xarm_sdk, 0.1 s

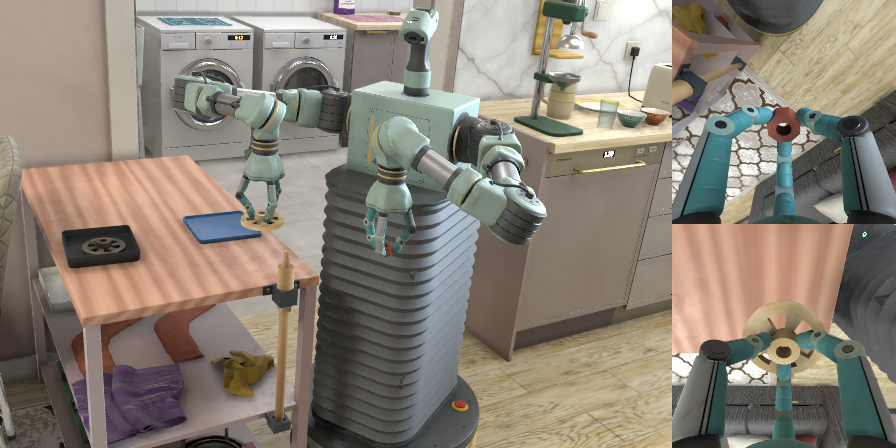R 380 -195 131, 0 0 -100, -50 87 0, 30, tips 0 -23 146, 20 11 145, -20 11 146. L 393 131 143, 0 0 -100, -67 74 0, 30, tips 0 24 146, 21 -11 146, -19 -10 144. Base. Camera 1716 757 784, -81 -46 -38, -51 85 7
right.set_servo_cartesian([380.0, -195.0, 131.2, 180.0, -0.1, -150.3])
right.set_gripper_position(177)
right.move_thumb(0.0, -23.2, 145.6)
right.move_index(19.8, 11.5, 145.1)
right.move_middle(-19.6, 11.0, 145.5)
left.set_servo_cartesian([392.8, 131.1, 142.6, -179.9, 0.1, -137.7])
left.set_gripper_position(178)
left.move_thumb(0.0, 23.9, 146.1)
left.move_index(20.6, -11.0, 145.8)
left.move_middle(-18.9, -10.3, 144.4)
base.move(0.0, 0.0, 0.0)

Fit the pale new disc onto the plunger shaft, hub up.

right.set_servo_cartesian([416.7, -127.7, 138.9, 179.8, 0.2, -150.2])
right.set_gripper_position(91)
right.move_thumb(0.0, -8.8, 139.3)
right.move_index(1.0, 2.1, 135.2)
right.move_middle(-0.9, 0.2, 135.2)
left.set_servo_cartesian([392.7, 131.3, 142.6, -179.8, 0.0, -137.7])
left.set_gripper_position(88)
left.move_thumb(0.0, 3.3, 136.6)
left.move_index(-3.8, 2.5, 131.8)
left.move_middle(5.7, 3.8, 127.7)
base.move(-0.1, 0.2, 0.0)
